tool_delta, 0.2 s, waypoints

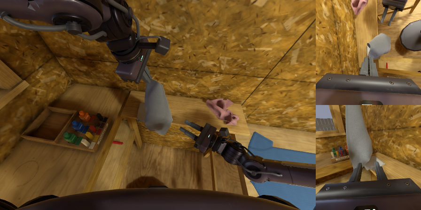R 122 500 273, -80 8 60, 60 0 80, 35. L -35 264 320, 25 91 33, -30 40 -86, 2. Base. Head 0 52. Camera 1635, 0 79 62, 100 0 0

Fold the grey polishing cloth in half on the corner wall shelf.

R503502509502501500500 L499501499499504509499 B500500500 E500500
